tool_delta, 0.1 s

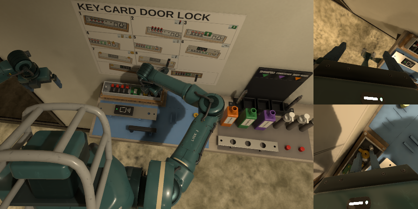R -17 985 552, 13 98 12, 69 0 -72, 23. L -480 873 515, -1 100 9, 99 0 14, 110. Base. Camera 1034, 0 90 44, 100 0 0

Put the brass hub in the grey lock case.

R500500501500500500510 L500500500 B500500500
